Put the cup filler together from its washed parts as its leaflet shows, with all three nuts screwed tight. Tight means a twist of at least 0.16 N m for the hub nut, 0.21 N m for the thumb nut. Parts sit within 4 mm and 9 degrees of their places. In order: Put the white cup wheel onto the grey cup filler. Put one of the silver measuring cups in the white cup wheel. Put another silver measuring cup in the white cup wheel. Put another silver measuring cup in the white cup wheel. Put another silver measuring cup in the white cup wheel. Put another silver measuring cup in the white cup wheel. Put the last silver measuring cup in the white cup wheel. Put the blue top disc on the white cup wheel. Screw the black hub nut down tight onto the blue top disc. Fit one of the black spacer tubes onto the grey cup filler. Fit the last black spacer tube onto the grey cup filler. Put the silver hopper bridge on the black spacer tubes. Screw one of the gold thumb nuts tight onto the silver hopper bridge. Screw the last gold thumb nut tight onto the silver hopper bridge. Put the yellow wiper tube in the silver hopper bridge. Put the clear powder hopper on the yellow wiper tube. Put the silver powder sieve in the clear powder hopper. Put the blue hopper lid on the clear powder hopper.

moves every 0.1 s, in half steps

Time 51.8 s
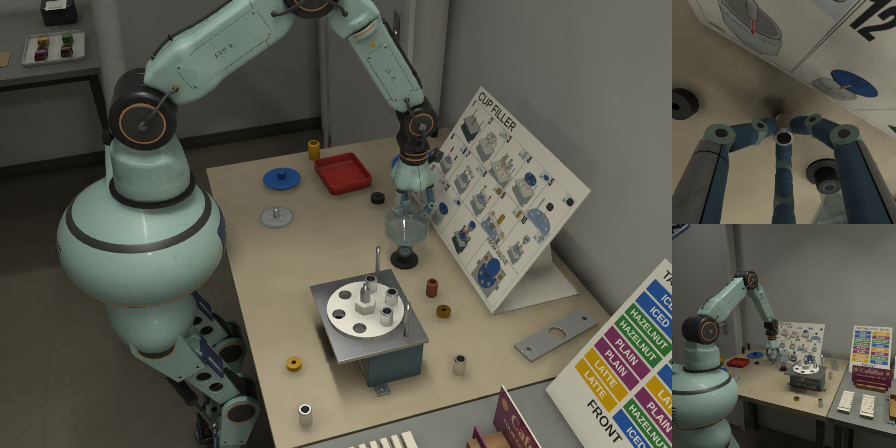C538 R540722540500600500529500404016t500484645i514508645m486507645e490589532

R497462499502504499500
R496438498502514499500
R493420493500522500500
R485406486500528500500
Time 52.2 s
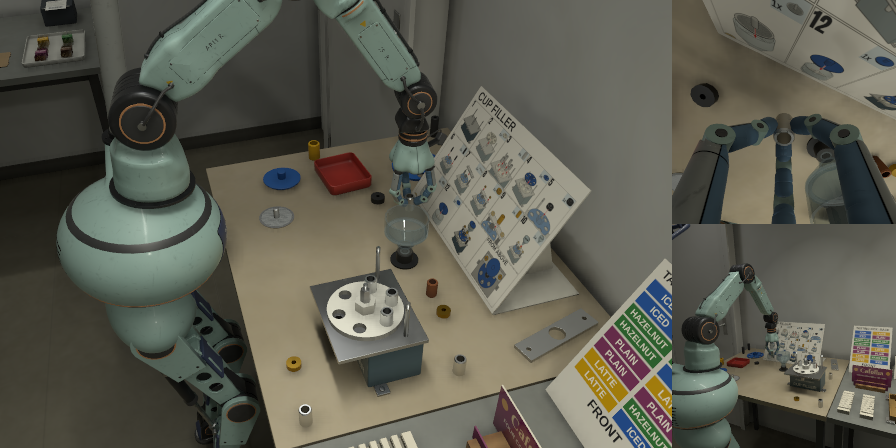C538 R539708539501600500518500402016t500484645i514508645m486507645e483581530

R479400476500532500500
R467408462500532500500
R452424448498532501500
R439450435499532503500
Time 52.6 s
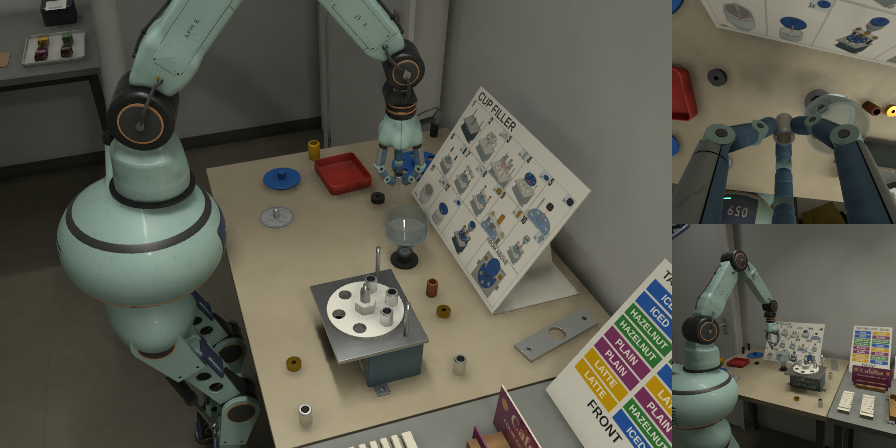C538 R531689530502600500494500400016t500484645i514508645m486507645e469567525

R433474424501532502500
R433492417500532500500
R433502413498532501500
R439506408498534501500
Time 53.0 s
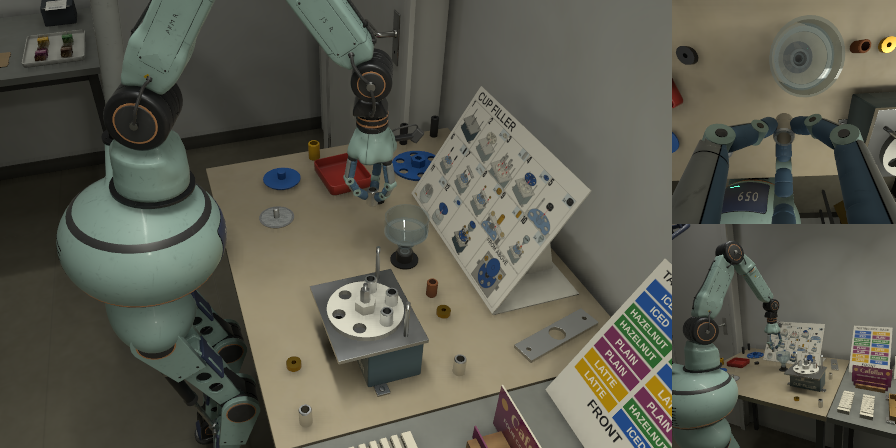C538 R516688511502600500469501405016t500484645i514508645m486507645e459559518

R449506404498532501500
R458506400498532501500
R465506396498532501500
R474506394498532501500
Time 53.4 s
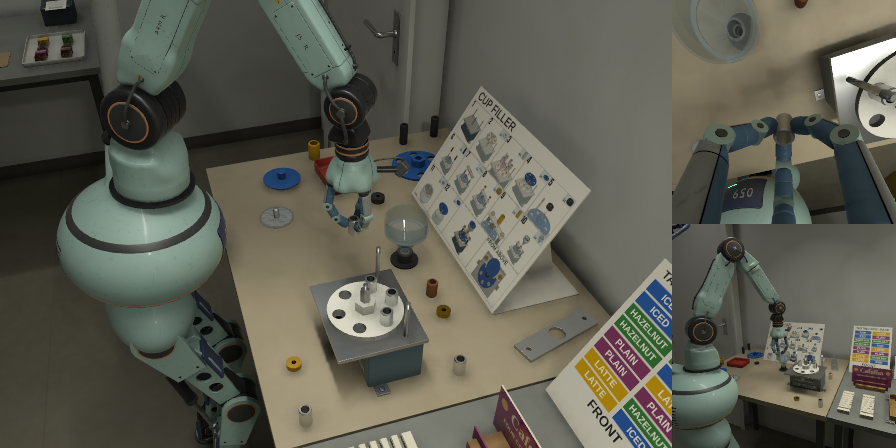C538 R507689490502600500447501415016t500484645i514508645m486507645e455558510

R481508392497532499500
R487508393497530499500
R490506400498528501500
R493506412498526501500
